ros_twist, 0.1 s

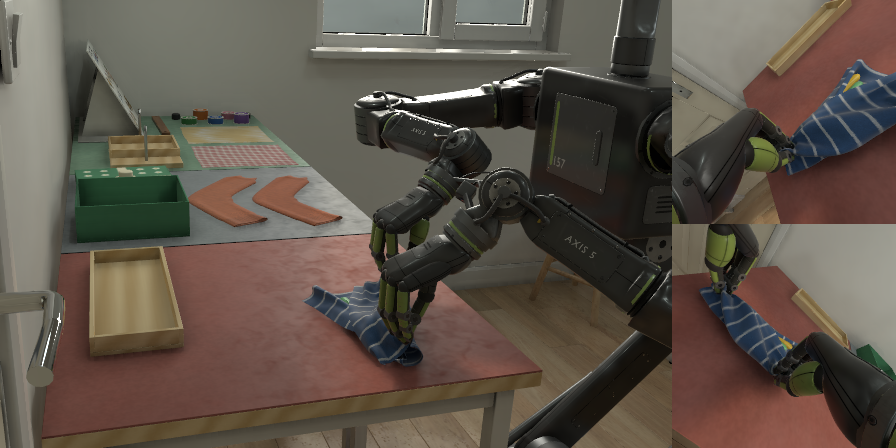R 435 36 44, 12 1 -99, 98 16 12, 0, tips 16 38 125, 23 50 126, 4 48 126, -13 47 122, -27 49 109. L 499 216 44, 7 -3 -100, -98 18 -7, 0, tips 16 -38 125, 22 -51 126, 4 -48 126, -12 -47 122, -28 -49 109. Base. Camera 874 1030 476, -31 -90 -31, -95 31 4

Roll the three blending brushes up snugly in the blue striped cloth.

right_twist: {linear: {x: -0.036, y: 0.018, z: -0.052}, angular: {x: -0.03, y: -0.08, z: 0.08}}
right_gripper: {position: 0.000}
right_thumb: {thumb_x: 0.000, thumb_y: 0.000, thumb_z: 0.000}
right_index: {index_x: 0.000, index_y: 0.000, index_z: 0.000}
right_middle: {middle_x: 0.000, middle_y: 0.000, middle_z: 0.000}
right_ring: {ring_x: 0.000, ring_y: 0.000, ring_z: 0.000}
right_little: {little_x: 0.000, little_y: 0.000, little_z: 0.000}
left_twist: {linear: {x: -0.016, y: 0.004, z: -0.037}, angular: {x: 0.00, y: 0.00, z: 0.00}}
left_gripper: {position: 0.000}
left_thumb: {thumb_x: 0.000, thumb_y: 0.000, thumb_z: 0.000}
left_index: {index_x: 0.000, index_y: 0.000, index_z: 0.000}
left_middle: {middle_x: 0.000, middle_y: 0.000, middle_z: 0.000}
left_ring: {ring_x: 0.000, ring_y: 0.000, ring_z: 0.000}
left_little: {little_x: 0.000, little_y: 0.000, little_z: 0.000}
cmd_vel: {linear: {x: 0.000, y: 0.000}, angular: {z: 0.00}}
